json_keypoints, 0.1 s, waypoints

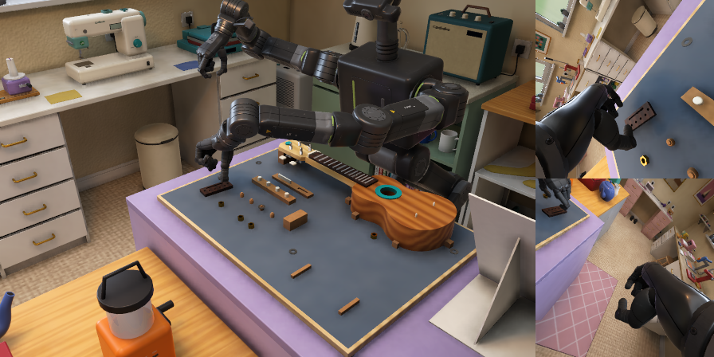R 425 -388 182, 0 1 -100, 100 0 0, 10, tips 18 29 107, 18 65 107, 6 44 74, -10 40 66, -22 39 59. L 663 -53 56, 26 -3 -97, 12 99 0, 24, tips 17 -20 107, 17 -75 108, 6 -43 74, -10 -40 66, -22 -39 59. Base. Camera 1245 868 686, -55 -66 -51, -77 64 -1
{"right": {"points": [424.6, -388.5, 302.1, 409.6, -388.0, 182.1, 439.6, -387.8, 182.1], "thumb": [17.6, 29.4, 106.6], "index": [17.5, 65.0, 107.4], "middle": [6.5, 43.6, 73.8], "ring": [-10.0, 40.0, 65.8], "little": [-21.5, 39.4, 59.3]}, "left": {"points": [631.5, -50.1, 171.5, 665.3, -31.3, 55.7, 660.1, -75.4, 55.6], "thumb": [16.6, -19.7, 106.5], "index": [16.5, -74.7, 107.6], "middle": [6.5, -43.5, 74.3], "ring": [-9.8, -40.5, 66.0], "little": [-21.7, -39.5, 59.3]}, "base": [0.0, 0.0, 0.000]}

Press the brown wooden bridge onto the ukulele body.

{"right": {"points": [424.6, -386.3, 302.5, 409.4, -386.1, 182.5, 439.9, -386.0, 182.5], "thumb": [17.7, 29.1, 106.9], "index": [17.4, 64.8, 107.4], "middle": [6.5, 43.8, 73.4], "ring": [-10.0, 39.9, 65.7], "little": [-21.2, 39.4, 58.6]}, "left": {"points": [632.1, -48.1, 171.8, 666.0, -29.5, 56.0, 661.0, -73.7, 56.0], "thumb": [16.5, -19.5, 106.6], "middle": [6.5, -43.6, 73.6], "ring": [-9.9, -40.6, 65.7], "little": [-21.2, -39.4, 58.7]}, "base": [-0.2, -3.6, 0.001]}
